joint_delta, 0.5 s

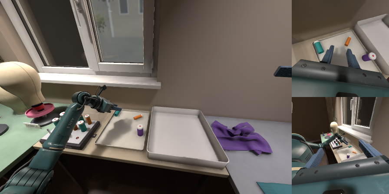R joints 14 52 67 138 -50 83 -4, 235 -274 429, 58 81 -7, 81 -57 17, 110. L joints 46 19 -20 85 -125 78 -25, 625 115 135, 49 -59 -64, -77 -64 0, 40. Torso joints 319. Base. Camera 119 -9 492, 86 -9 -50, -10 -99 0

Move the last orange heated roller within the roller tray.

L569386433268557433309500 B500500500
